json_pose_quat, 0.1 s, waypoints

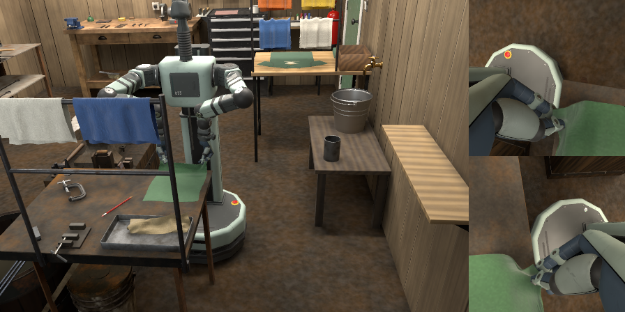R 328 -91 762, 56 36 -75, -63 -40 -66, 0, tips 12 36 104, 18 41 105, 2 39 106, -10 38 102. L 324 103 761, 57 -35 -75, 64 -39 67, 0, tips 13 -33 105, 18 -41 105, 4 -41 106, -10 -38 102. Base. Camera 2012 507 1724, -87 -13 -47, -12 99 -4
{"right": {"position": [0.328, -0.091, 0.762], "rotation": [0.311, -0.820, 0.449, -0.170], "gripper": 0.000, "thumb": [0.012, 0.036, 0.104], "index": [0.018, 0.041, 0.105], "middle": [0.002, 0.039, 0.106], "ring": [-0.010, 0.038, 0.102]}, "left": {"position": [0.324, 0.103, 0.761], "rotation": [0.310, 0.816, 0.456, 0.175], "gripper": 0.000, "thumb": [0.013, -0.033, 0.105], "index": [0.018, -0.041, 0.105], "middle": [0.004, -0.041, 0.106], "ring": [-0.010, -0.038, 0.102]}, "base": [0.000, 0.000, 0.000]}

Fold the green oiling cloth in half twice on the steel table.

{"right": {"position": [0.349, -0.091, 0.779], "rotation": [0.317, -0.820, 0.445, -0.170], "thumb": [0.017, 0.063, 0.090], "index": [0.015, 0.023, 0.096], "middle": [0.005, 0.029, 0.100]}, "left": {"position": [0.345, 0.104, 0.778], "rotation": [0.312, 0.815, 0.455, 0.176], "thumb": [0.017, -0.063, 0.090], "index": [0.016, -0.024, 0.097], "middle": [0.004, -0.031, 0.100]}}
